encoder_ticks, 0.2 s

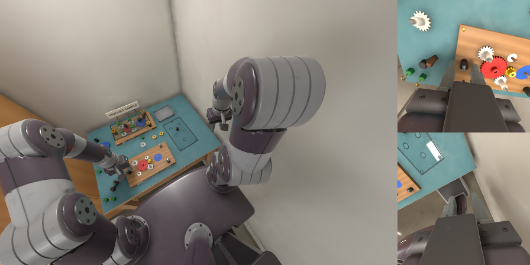R joints 29 -13 14 135 -1 43 -12, 249 -296 245, 0 -1 -100, -30 -95 1, 36. L joints -1 21 35 109 0 14 1, 372 183 57, 0 0 -100, 0 -100 0, 34. Torso joints 705. Base. Camera -1 -37 766, 44 -28 -85, -54 -84 0
2382,1901,2212,3582,2042,2542,1915,36,2036,2290,2451,3286,2050,2209,2056,34,705,0,0,2048

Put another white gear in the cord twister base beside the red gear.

2381,1901,2212,3582,2042,2542,1916,36,2070,2279,2425,3275,2050,2259,2021,34,705,0,0,2048
